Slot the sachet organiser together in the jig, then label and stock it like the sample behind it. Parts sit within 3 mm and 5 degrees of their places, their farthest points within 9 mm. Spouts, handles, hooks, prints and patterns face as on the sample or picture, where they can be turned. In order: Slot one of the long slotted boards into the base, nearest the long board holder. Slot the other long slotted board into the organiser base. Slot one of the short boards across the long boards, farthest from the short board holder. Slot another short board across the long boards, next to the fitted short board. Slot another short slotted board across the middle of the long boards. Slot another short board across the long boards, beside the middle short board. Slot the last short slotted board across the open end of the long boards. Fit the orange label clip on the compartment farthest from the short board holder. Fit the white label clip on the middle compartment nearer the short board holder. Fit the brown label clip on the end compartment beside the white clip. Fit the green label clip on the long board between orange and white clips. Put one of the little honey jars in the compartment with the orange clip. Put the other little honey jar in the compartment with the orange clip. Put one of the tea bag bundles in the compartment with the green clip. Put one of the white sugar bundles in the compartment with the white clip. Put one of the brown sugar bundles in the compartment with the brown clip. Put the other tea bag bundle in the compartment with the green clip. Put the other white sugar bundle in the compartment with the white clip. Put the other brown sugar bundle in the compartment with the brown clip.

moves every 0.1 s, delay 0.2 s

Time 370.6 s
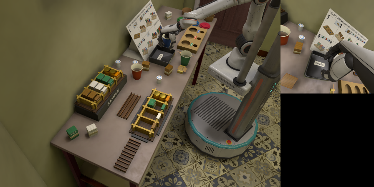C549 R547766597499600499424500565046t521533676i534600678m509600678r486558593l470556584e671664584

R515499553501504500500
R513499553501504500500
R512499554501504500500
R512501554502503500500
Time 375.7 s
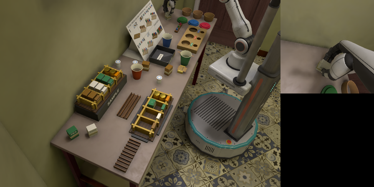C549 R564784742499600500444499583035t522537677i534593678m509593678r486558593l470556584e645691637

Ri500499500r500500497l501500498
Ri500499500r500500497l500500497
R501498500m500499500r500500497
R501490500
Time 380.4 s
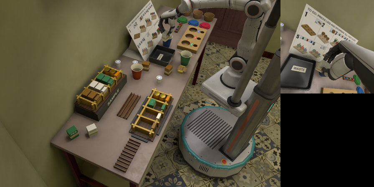C549 R545757622499600500424499565030t522540676i534591678m509591678r486557589l470556580e653664545

B470567500
B471566500
B471564501
B472563501
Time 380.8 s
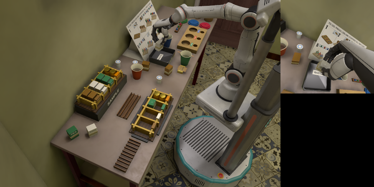C549 R529757589499600500424499565030t522540676i534591678m509591678r486557589l470556580e636664510

B472561501
B474558501
B476554501
R502499502500499500500 B477551500
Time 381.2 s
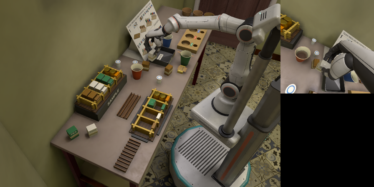C549 R518757565499600500424499565030t522540676i534591678m509591678r486557589l470556580e627664490

B479547500
R501499500500500500500 B482541501
B484535501
B487529500
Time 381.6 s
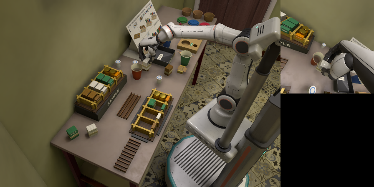C549 R507757542500600500423499564030t522540676i534591678m509591678r486557589l470556580e614664463

R502499501 B490523500
B493517500
B495510500
hold
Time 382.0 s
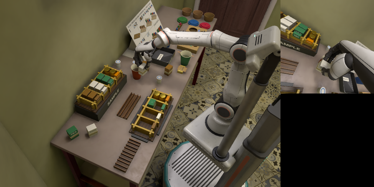C549 R502757532500600500423499564030t522540676i534591678m509591678r486557589l470556580e609664453

hold
hold
hold
hold
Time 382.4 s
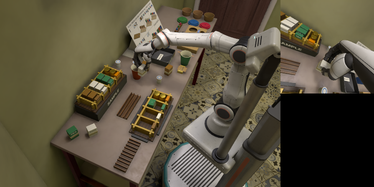C549 R502757531500600500423499564030t522540676i534591678m509591678r486557589l470556580e609664452

hold
R501499498
R502499491500499500500
R503499480500498500500
R504499468500497500500
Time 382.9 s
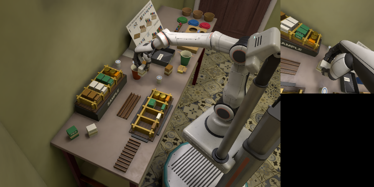C549 R502757530500600500423500564030t522540676i534591678m509591678r486557589l470556580e610664451

R505499459500495500500
R506499452500494500500
R506499449499495500500
R506499448499495500500
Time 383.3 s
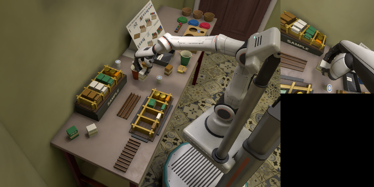C549 R503757518499600501420499560030t522540676i534591678m509591678r486557589l470556580e615664447

R506499448499494499500
R506499448498494499500
R505500448498494500500
R506500448498494500500
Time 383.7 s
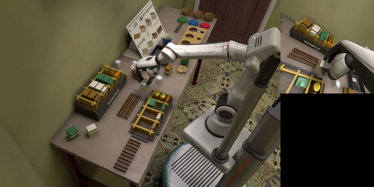C549 R506756493499600501415499553030t522540676i534591678m509591678r486557589l470556580e630665441

R506500450499494500500
R505504454499495499500
R504509462498496499500
R502513477498497500500
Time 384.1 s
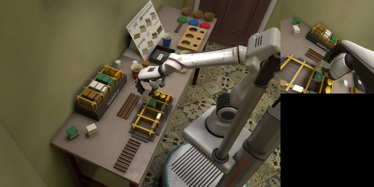C549 R508757473499600501411498546030t522540676i534591678m509591678r486557589l470556580e638667442

R501515492
R500511499
hold
hold
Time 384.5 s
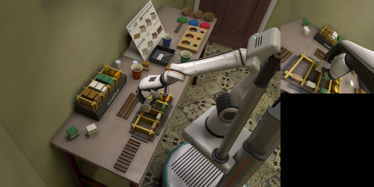C549 R509762462499600501410499543030t522540676i534591678m509591678r486557589l470556580e639667445

hold
hold
hold
hold
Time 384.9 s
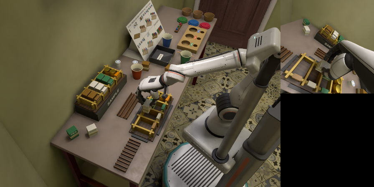C549 R508763462499600500409499543030t522540676i534591678m509591678r486557589l470556580e639667444

hold
R500509501
R500519500
R501525499
R501526499
R501526500
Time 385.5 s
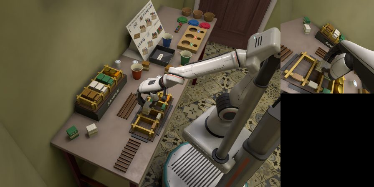C549 R508768462500600500409500543030t522540676i534591678m509591678r486557589l470556580e637666445

R501524501
R501517501
R501510501
R501504500
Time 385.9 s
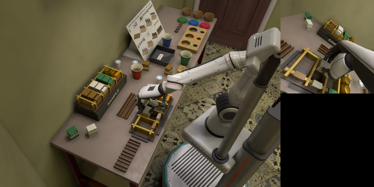C549 R508780462500600500409500543030t522540676i534591678m509591678r486557589l470556580e630665445

hold
hold
hold
R501500501
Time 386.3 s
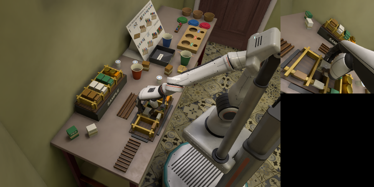C549 R508781462499600500410499543030t522540676i534591678m509591678r486557589l470556580e629665445

Rt500499500i500502500m500502500r500500502l500500502
Rt500496500i500505500m500505500r500500503
Rt500496500i500506500m500506500l500500503
Ri500504500r500500503l500500502
Rl501500502
R501494501
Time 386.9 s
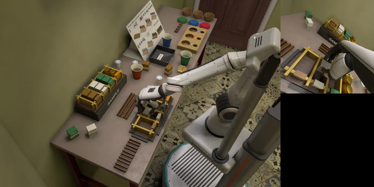C549 R508781462499600500410499543037t522537676i534596678m509595678r486557591l470556583e629665445

R501483501
R504476509500501500500
R509474523
R515481536500502500500t500497500i500503500m500503500
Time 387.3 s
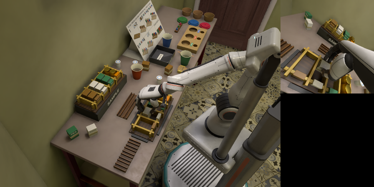C549 R508777463499600500410499543040t522536676i534597678m509597678r486557593l470556584e634666445

R519492545500503500500
R522501551500504499500
R522504553500504499500
R522504552501503500500
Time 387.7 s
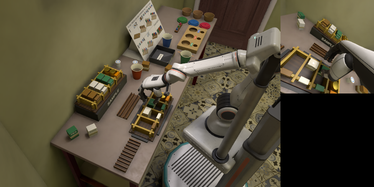C549 R515771479499600499411500546045t521534676i534600678m509600678r486557593l470556585e638667438

R522503553501503500500
R523503553501504499500
R523504552502504499500
R522504552502504499500
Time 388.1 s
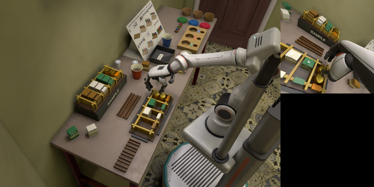C549 R523772499499600499413500549046t521533676i534600678m509600678r486557593l470556585e633666434

R522504552501504499500
R523504553501504499500
R523505552501503499500
R522504551501503499500
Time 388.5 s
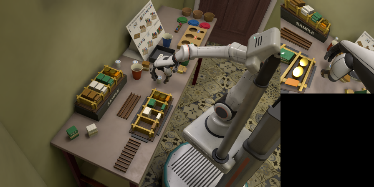C549 R532773521499600499416500554046t521533676i534600678m509600678r486557593l470556585e623665437

R522504552501504499500
R521504549501504500500
R520504546502503500500
R516503538502503499500
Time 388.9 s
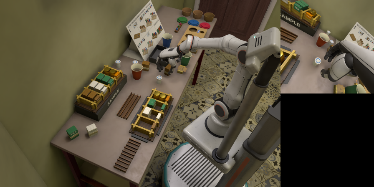C549 R542775544499600499419500558046t521533676i534600678m509600678r486557593l470556585e615664448

R512501527501502499500
R507501516
R503500506501501500500
hold
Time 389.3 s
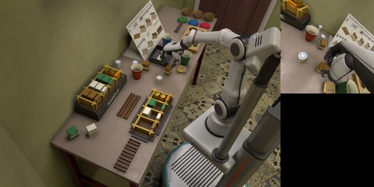C549 R549776561499600499421500561046t521533676i534600678m509600678r486557593l470556585e611665459

hold
hold
hold
hold
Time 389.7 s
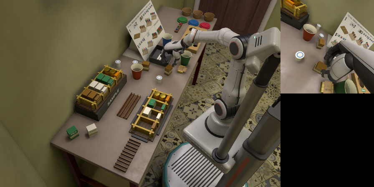C549 R549776562499600500421500562046t521533676i534600678m509600678r486557593l470556585e611665460

R500500498
hold
hold
hold
R501505499
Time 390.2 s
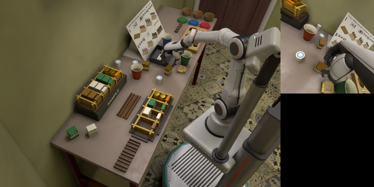C549 R549776562499600500421500562046t521533676i534600678m509600678r486557593l470556585e611665460

R501511499
R501514499
R500513499
R500511499
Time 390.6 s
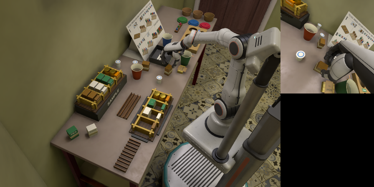C549 R549779562499600500421500562046t521533676i534600678m509600678r486557593l470556585e610665461

R501508499
R501504500
hold
hold
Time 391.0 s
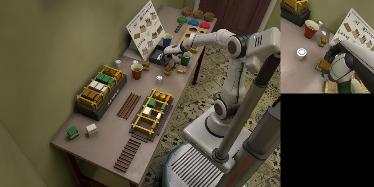C549 R549784562499600500421500562046t521533676i534600678m509600678r486557593l470556585e609666463

Rt500502500i500497500m500498500
Rt500504500i500495500m500495500
Ri500495500
Rt500503500i500495500m500495500
Rt500503500i500496500m500495500
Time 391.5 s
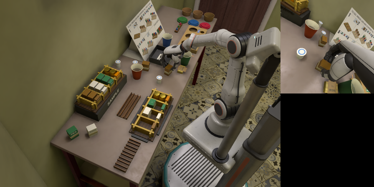C549 R549784562499600500421500562042t522535676i534597678m509598678r486557593l470556585e609666464

Ri500497500
Rt500503500
Rt499500500
Rt500501500i500498500r500500498l500500498
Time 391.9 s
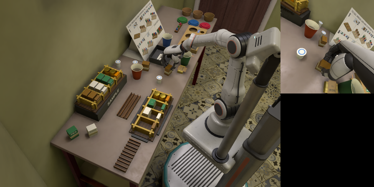C549 R549784562499600500421500562033t522538676i534592678m509592678r486557593l470556585e609666464

Rt500502500m500499500r500500497l500500497
R501498499r500500496
R501489497i500498500m500498500l500500498
R501479494t500502499i500497499
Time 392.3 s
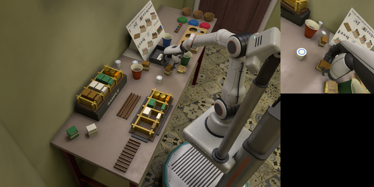C549 R549784562499600500421500562032t521539677i534591678m509592678r486557592l470556583e609666464

R502471482500499500500t500503499m500498499
R504469468500498500500m500498499
R502469457500498500500
R498471452499498499500
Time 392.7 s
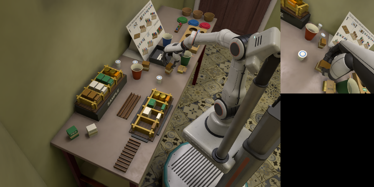C549 R550777558499600500421499561029t521539676i534589678m509591678r486557589l469556581e612664457

R493476450499497499500l501501499
R489480449499497500500
R484486449499497500500t500502500r500501499
R480490449498496499500
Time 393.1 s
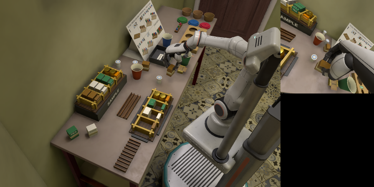C549 R549764539499600501419499559029t521540676i534589678m509590678r486557589l470556581e621665435

R476495450498496500500
R473498451498497500500
R473499451498497500500
R472500451499497500500
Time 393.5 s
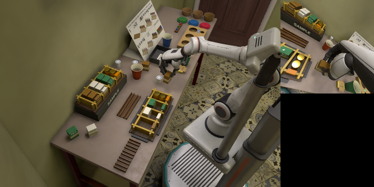C549 R541760517500600501417499555029t521540676i534589678m509590678r486558589l470557580e633668424

R472500450499496501500
R472500450498496501500
R472500451498497501500
R472500451499497501500
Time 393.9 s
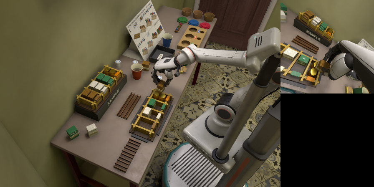C549 R529760496500600501414500552029t521540676i534589678m509590678r486558589l470557580e644670428

R472500451499496501500
R472500450498496500500
R472500451498497500500
R472500451498497501500
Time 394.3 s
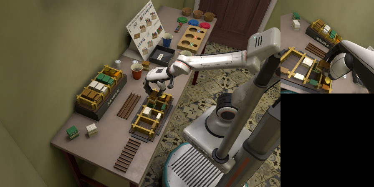C549 R515760472500600501412499547029t521540676i534589678m509590677r486558589l470557580e644668442

R474500454499497501500
R478501459499497500500
R485506473
R492510486498498501500
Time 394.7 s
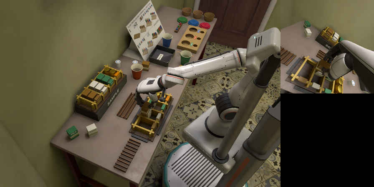C549 R505760454500600501410500545029t521540676i534589678m509590677r486558589l470557580e636666447

R498508495498499501500
hold
hold
hold
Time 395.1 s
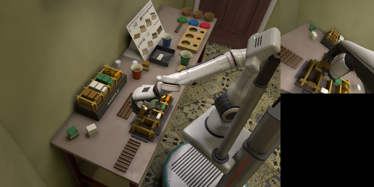C549 R500763445500600500410500543029t521540676i534589678m509590677r486558589l470557580e630665448

hold
hold
R501499502
hold
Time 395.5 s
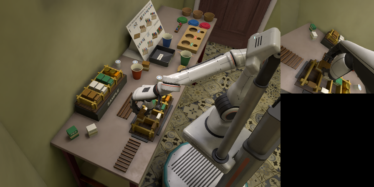C549 R501763445500600500409500543029t521540676i534589678m509590677r486558589l470557580e630665448

hold
hold
R501509500
R502519500500501500500
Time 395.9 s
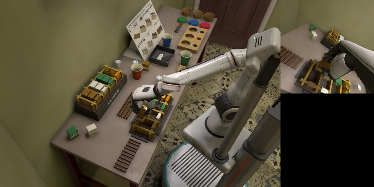C549 R501763446500600499409500543029t521540676i534589678m509590677r486558589l470557580e630665448

R502526501
R501526501
R501526501
R501523500
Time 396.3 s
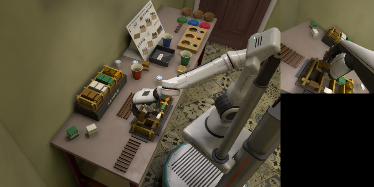C549 R501771446500600500410500543029t521540676i534589678m509590677r486558589l470557580e627664448

R501517501
R501511501
hold
R501500500
